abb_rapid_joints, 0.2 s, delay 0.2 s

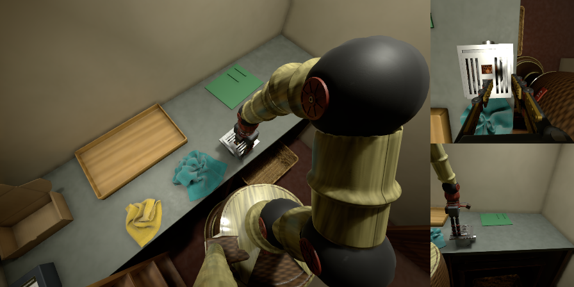R joints -5 -11 48 118 -7 24 -115, 376 20 131, 2 -5 -100, -80 -60 1, 45. Torso joints 281. Base. Head -6 65. Camera 34 186 930, 42 -5 -91, -11 -99 0
MoveAbsJ [-5.3,-11.0,48.0,117.9,-6.5,24.0,-115.3], vmax, fine, tool0;
g_MoveTo 45.3;
Set_torso [281.1];
Set_base [0.0,0.0,0.0];
Set_head [-6.0,64.9];

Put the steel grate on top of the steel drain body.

MoveAbsJ [-4.6,-8.8,47.9,116.2,-5.8,25.0,-116.8], vmax, fine, tool0;
g_MoveTo 37.1;
Set_base [0.0,0.1,0.0];
